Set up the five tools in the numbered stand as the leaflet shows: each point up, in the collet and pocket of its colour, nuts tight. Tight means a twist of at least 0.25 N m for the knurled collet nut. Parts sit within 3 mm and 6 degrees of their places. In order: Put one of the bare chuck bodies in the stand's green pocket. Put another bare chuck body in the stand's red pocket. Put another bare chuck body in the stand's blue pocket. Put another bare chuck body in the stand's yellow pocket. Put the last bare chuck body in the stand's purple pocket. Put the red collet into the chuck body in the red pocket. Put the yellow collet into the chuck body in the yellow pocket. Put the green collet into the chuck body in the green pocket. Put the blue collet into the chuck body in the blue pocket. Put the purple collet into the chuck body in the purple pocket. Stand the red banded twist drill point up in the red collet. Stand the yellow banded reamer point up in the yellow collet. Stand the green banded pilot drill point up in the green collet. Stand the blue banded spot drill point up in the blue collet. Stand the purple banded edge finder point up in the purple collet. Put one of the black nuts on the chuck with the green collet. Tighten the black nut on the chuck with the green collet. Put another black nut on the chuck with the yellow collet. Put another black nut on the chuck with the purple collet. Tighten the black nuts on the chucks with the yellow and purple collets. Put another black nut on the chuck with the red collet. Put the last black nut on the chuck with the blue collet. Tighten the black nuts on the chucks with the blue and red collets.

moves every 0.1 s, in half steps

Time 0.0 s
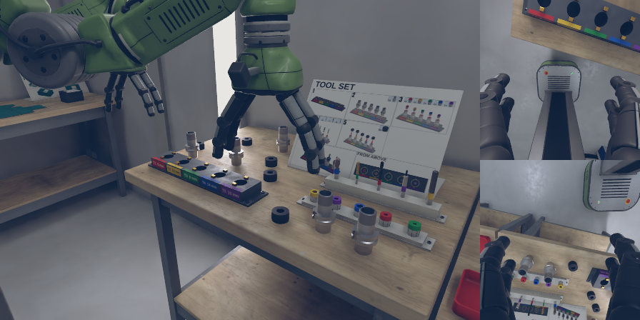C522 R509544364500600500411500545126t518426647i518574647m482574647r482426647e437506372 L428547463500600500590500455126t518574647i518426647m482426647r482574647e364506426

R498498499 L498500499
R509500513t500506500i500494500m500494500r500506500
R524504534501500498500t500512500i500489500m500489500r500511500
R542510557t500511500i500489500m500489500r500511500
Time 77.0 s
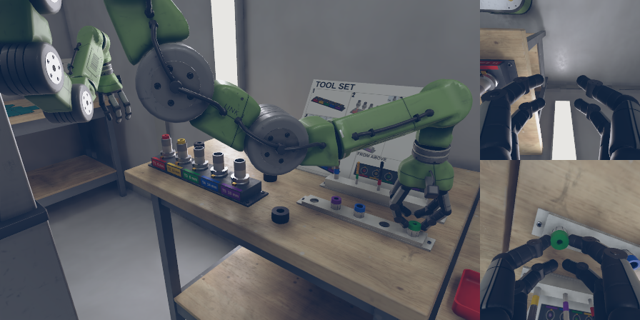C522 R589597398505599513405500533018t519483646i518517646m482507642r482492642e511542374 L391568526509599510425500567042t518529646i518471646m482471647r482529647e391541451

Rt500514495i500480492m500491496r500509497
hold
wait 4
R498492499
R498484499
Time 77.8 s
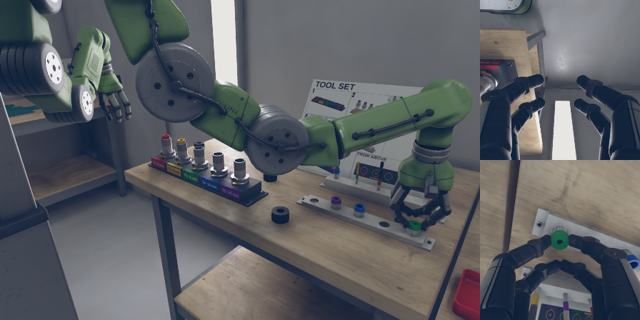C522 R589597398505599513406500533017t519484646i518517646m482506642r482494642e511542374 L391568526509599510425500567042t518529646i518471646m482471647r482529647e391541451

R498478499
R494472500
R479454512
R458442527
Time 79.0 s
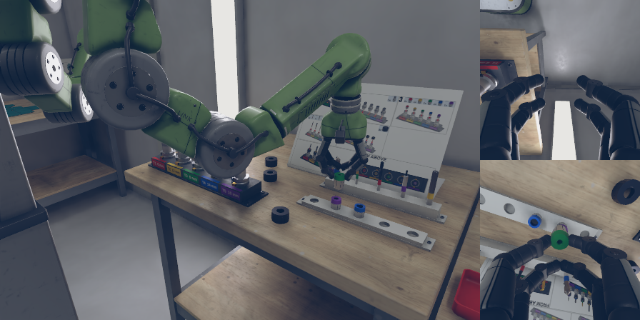C522 R553578423506599513406501534017t519484646i518517646m482506642r482494642e488545378 L391568526509599510425500567042t518529646i518471646m482471647r482529647e391541451

R408484561
R408484561
R408482561e471492506
R408482561
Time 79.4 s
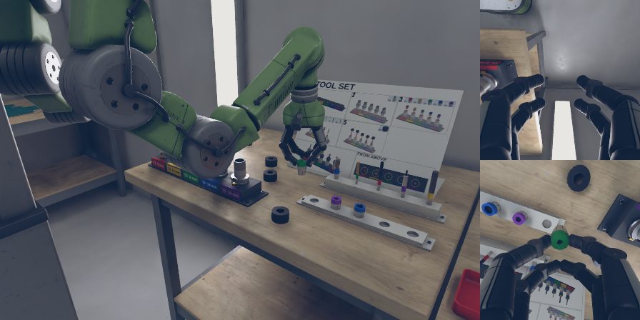C522 R534575436506599513406501534017t519484646i518517646m482506642r482494642e481545379 L391568526509599510425500567042t518529646i518471646m482471647r482529647e391541451

R408482561501502503500
R408482561
R408482560
R410482560
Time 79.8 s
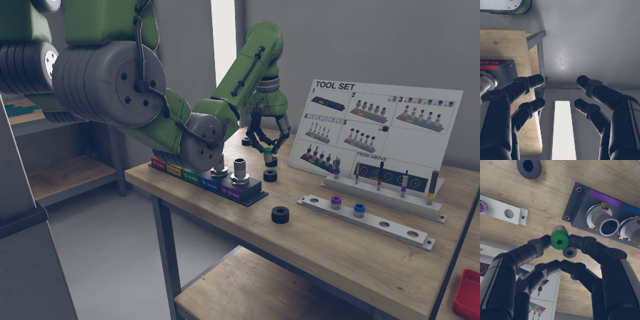C522 R515571449506599513406501535017t519484646i518517646m482506642r482494642e477544382 L391568526509599510425500567042t518529646i518471646m482471647r482529647e391541451

R410482560
R410482560
R408482560499502502500
R408480560
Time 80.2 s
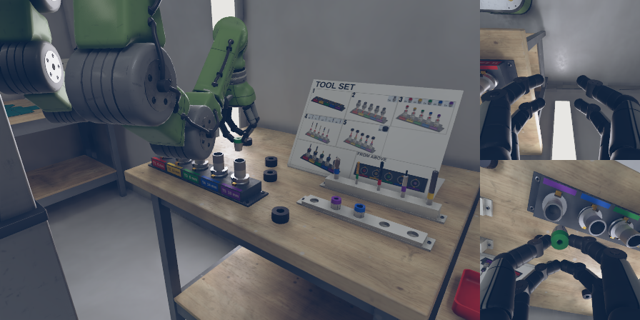C522 R496568462505599512407501536017t519484646i518517646m482506642r482494642e474542389 L391568526509599510425500567042t518529646i518471646m482471647r482529647e391541451

R410482560
R410486560502500501500
R411496558
R416506554
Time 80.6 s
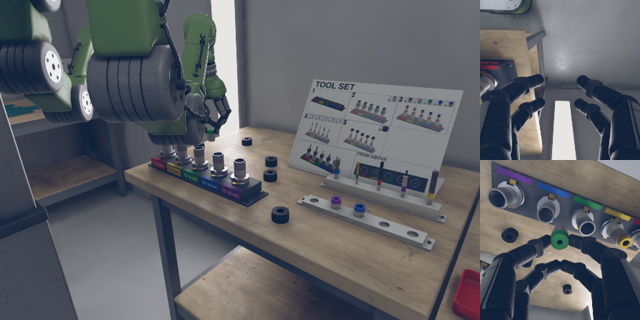C522 R477566476506599512407501536017t519484646i518517646m482506642r482494642e469540400 L391568526509599510425500567042t518529646i518471646m482471647r482529647e391541451

R440522538
R466532521
R487524507
hold
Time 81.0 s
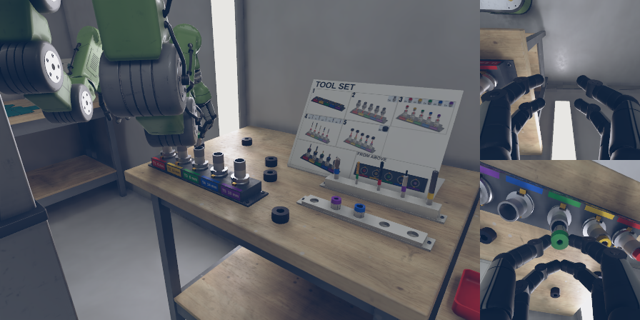C522 R468571482506599512407501536017t519484646i518517646m482506642r482494642e466543405 L391568526509599510425500567042t518529646i518471646m482471647r482529647e391541451

hold
hold
hold
hold
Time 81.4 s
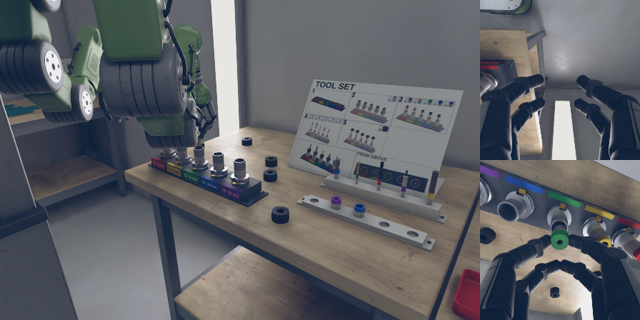C522 R468571482505599513407500536017t519484646i518517646m482506642r482494642e466543405 L391568526509599510425500567042t518529646i518471646m482471647r482529647e391540451

R501500496
hold
R501498496
hold
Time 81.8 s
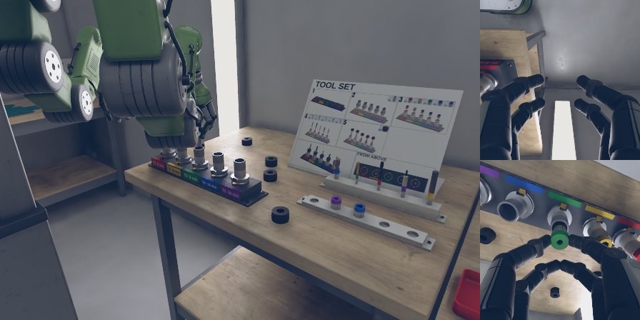C522 R468571482505599513407500536017t519484646i518517646m482506642r482494642e466543404 L391568526509599510425500567042t518529646i518471646m482471647r482529647e391540451

hold
hold
R501504498
R501512496
R501522496
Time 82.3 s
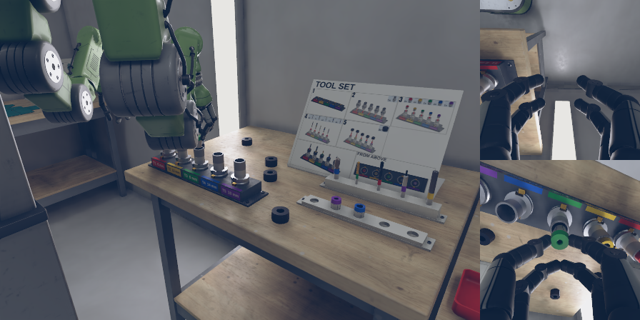C522 R468573482505599513407500536017t519484646i518517646m482506642r482494642e466544404 L391568526509599510425500567042t518529646i518471646m482471647r482529647e391540451

R501528498
R501528498
R501524496
R501512496
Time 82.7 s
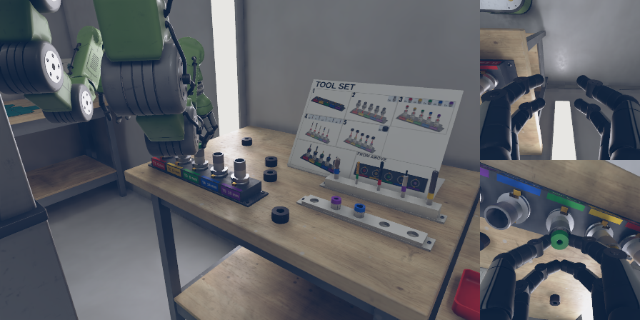C522 R468579482505599513407500536017t519484646i518516645m482506642r482494642e466547403 L391568526509599510425500567042t518529646i518471646m482471647r482529647e391540451

R501502498502502501500
Ri500482493
hold
Rt500511496i500486496m500494498r500505498
Rt500504499i500495499m500498499r500502499
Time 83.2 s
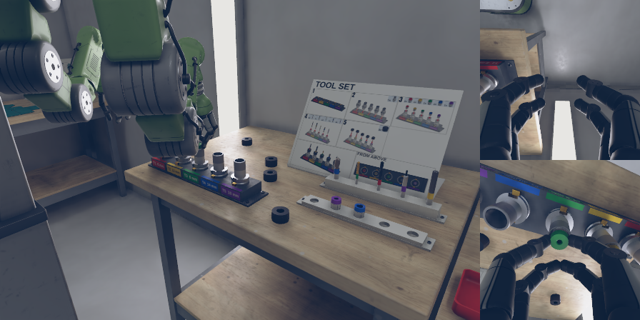C522 R468579482505599513407500537017t519483647i518516645m482506642r482494642e466547403 L391568526509599510425500567042t518529646i518471646m482471647r482529647e391541451

R501500496t500499500i500501500m500501500r500499500
Rt500499500m500501500r500499500
Rt500499499i500502500m500502500r500498500
Rt500498500i500502500m500502500r500498500
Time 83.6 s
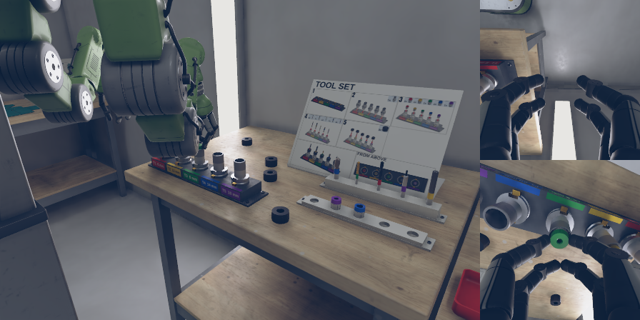C522 R468579482505599513407500537021t519481647i518518646m482508643r482492643e466547402 L391568526509599510425500567042t518529646i518471646m482471647r482529647e391541451

Rt500495500i500506500m500508501r500492501
Ri500506500m500511502r500488502
Rm500512503r500488503
R499498497i500501501m500509503r500491503
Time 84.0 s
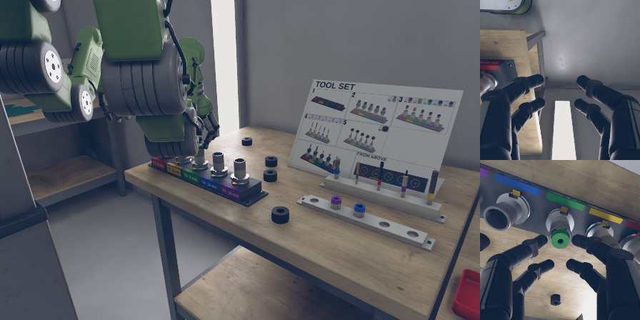C522 R468579482505599513407500537032t519477647i518524646m482518645r482482644e466547402 L391568526509599510425500567042t518529646i518471646m482471647r482529647e391540451

R499492497
R501484498t500501500i500498501m500502501
R514470488i500499500
R535458475
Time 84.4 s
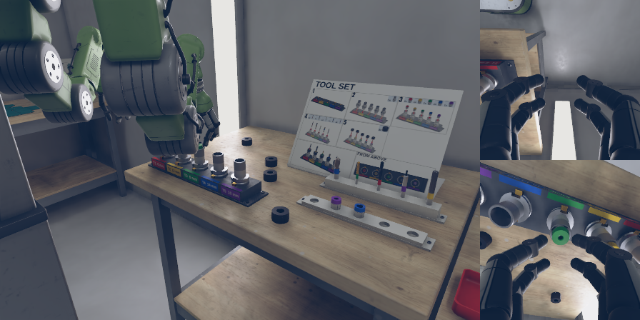C522 R469576481505599513407500537030t519477647i518523647m482522647r482478646e466546403 L391568526509599510425500567042t518529646i518471646m482471647r482529647e391540451

R559464459500498500500
R582482446
R595498437
R598508434
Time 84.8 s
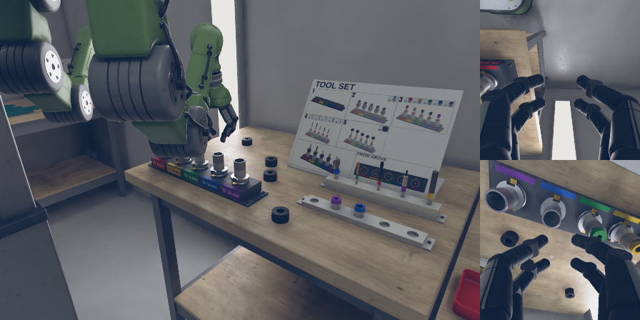C522 R485571471504599514407499536030t519477647i518523647m482523647r482477646e471545395 L391568526509599510425500567042t518529646i518471646m482471647r482529647e391540451

R597512436499498497500
R595512435
R595512435
R595512435498500499500
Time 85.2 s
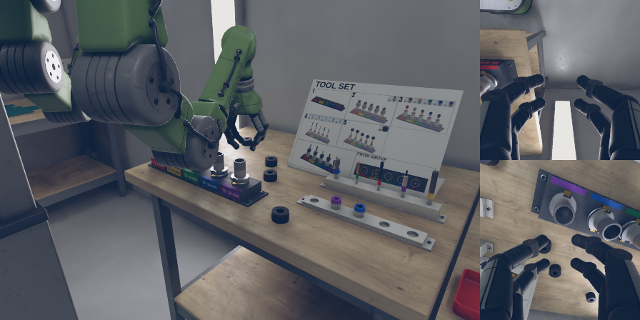C522 R505573458505599514406499535030t519477647i518523647m482523647r482477646e476547386 L391568526509599510425500567042t518529646i518471646m482471647r482529647e391540451

R595512435
R597512436
R595512435
R595512435499498497500
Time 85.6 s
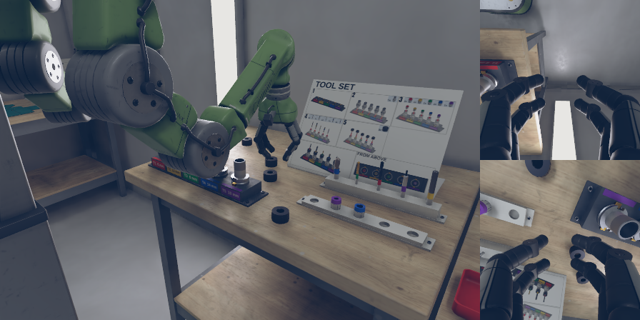C522 R525576445504599513406499535030t519477647i518523647m482523647r482477646e480547382 L391568526509599510425500567042t518529646i518471646m482471647r482529647e391540451

R595512435
R595512435
R595510437
R597510438
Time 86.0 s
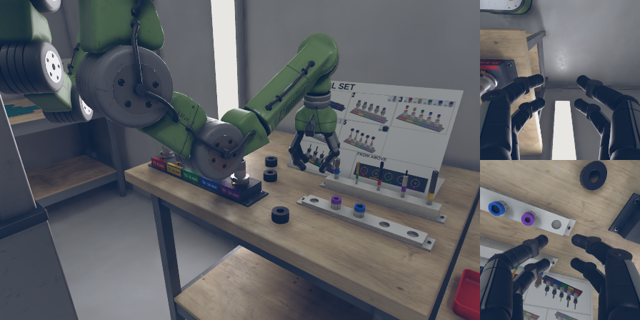C522 R545579431504599513406499534030t519477647i518523647m482523647r482477646e487547380 L391568526509599510425500567042t518529646i518471646m482471647r482529647e391541451

R597514438501498498500
R593518437
R574524450
R549532465499500497500
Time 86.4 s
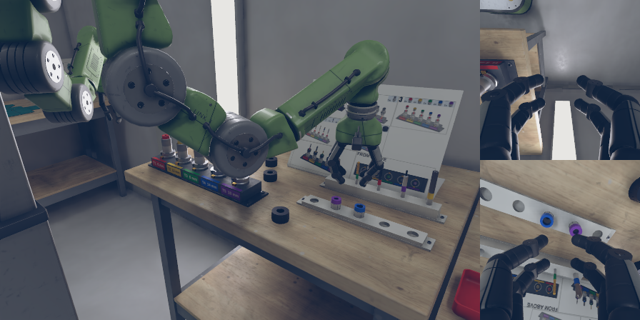C522 R564583419504599514405499533030t519477647i518523647m482523647r482477646e496546379 L391568526509599510425500567042t518529646i518471646m482471647r482529647e391540451

R524526482
R508510494
hold
hold
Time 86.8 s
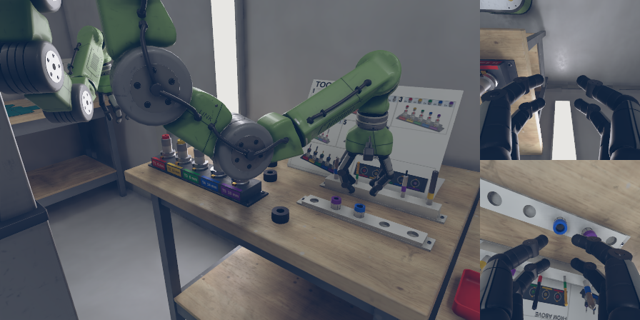C522 R568586417504599513405500533030t519477647i518523647m482523647r482477646e498546379 L391568526509599510425500567042t518529646i518471646m482471647r482529647e391540451

R498500499
hold
R499506497
R499524497
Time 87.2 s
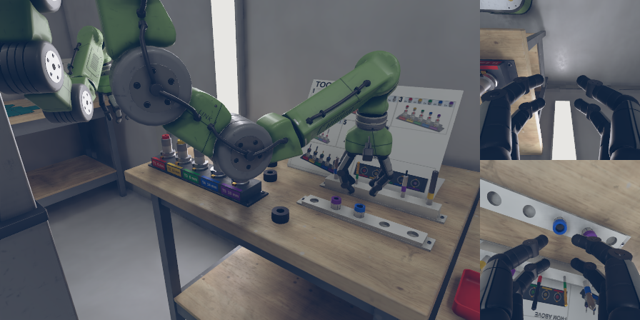C522 R568587417505599513405500533030t519477647i518523647m482523647r482477646e497547379 L391568526509599510425500567042t518529646i518471646m482471647r482529647e391540451

R499542497
R500546500
R501540498t500504500i500496500m500496500r500504500
R499524497t500510500i500490500m500491500r500509500
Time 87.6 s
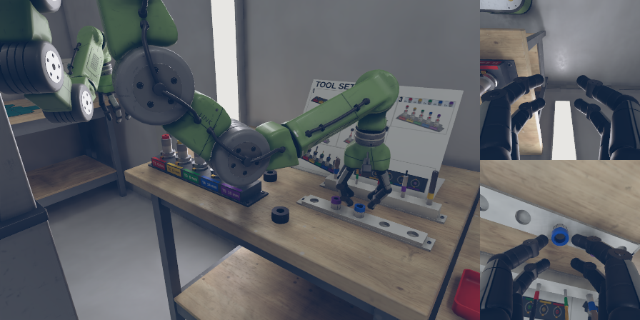C522 R568596417504599513405500532029t519478647i518523647m482522647r482478647e496549378 L391568526509599510425500567042t518529646i518471646m482471647r482529647e391540451

R497510497t500503499i500496499m500497499r500503499
Rt500507498i500489497m500489497r500510497
Rt500511495i500483493m500485494r500515494
Rt500514494i500481492m500482493r500518493
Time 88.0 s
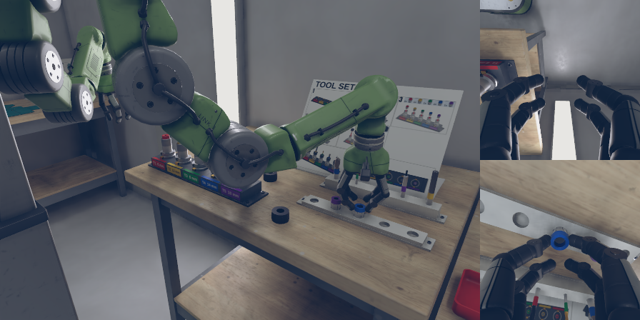C522 R568597417505599513405500533018t519483646i518517646m482510644r482489644e496549378 L391568526509599510425500567042t518529646i518471646m482471647r482529647e391541451

Rm500488495r500512495
Rt500514494i500480492m500491496r500509496
Rt500514495r500508497
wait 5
R498498499
hold
hold
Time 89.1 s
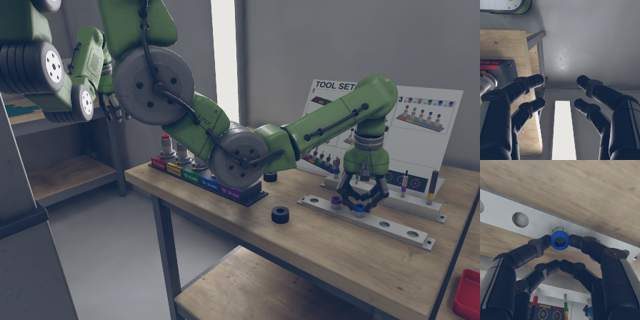C522 R568597417505599513405500533017t519484646i518517646m482506642r482494643e495549378 L391568526509599510425500567042t518529646i518471646m482471647r482529647e391540451

R498492499
R498486499
R498478499
R496470501
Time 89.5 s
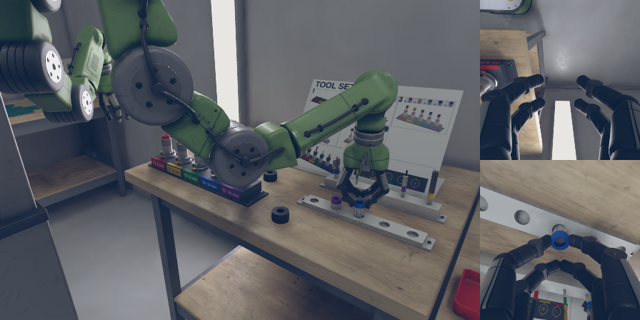C522 R567594417505599513405500533017t519484646i518517646m482506642r482494643e496549378 L391568526509599510425500567042t518529646i518471646m482471647r482529647e391540451

R481454509
R460440521
R436444537
R418454548499502502500
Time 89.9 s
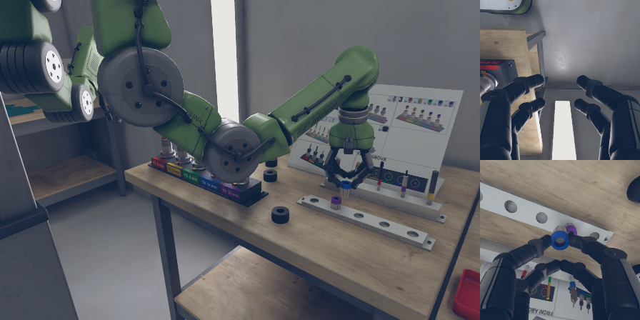C522 R558583423505599513406501533017t519484646i518517646m482506642r482494643e492548379 L391568526509599510425500567042t518529646i518471646m482471647r482529647e391540451

R408466553
R408472555
R408474555
R408474555
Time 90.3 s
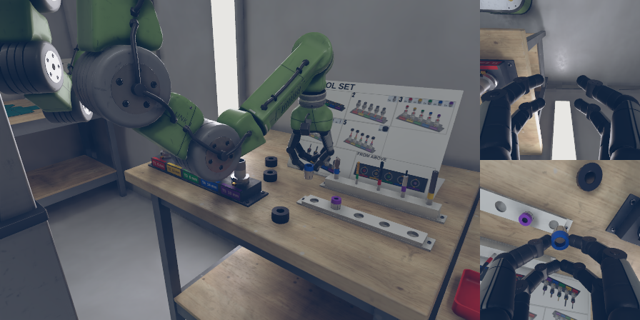C522 R539577435505599513406501534017t519484646i518517646m482506642r482494643e484547380 L391568526509599510425500567042t518529646i518471646m482471647r482529647e391540451

R406476555501502503500
R406474555
R406474553
R408474553
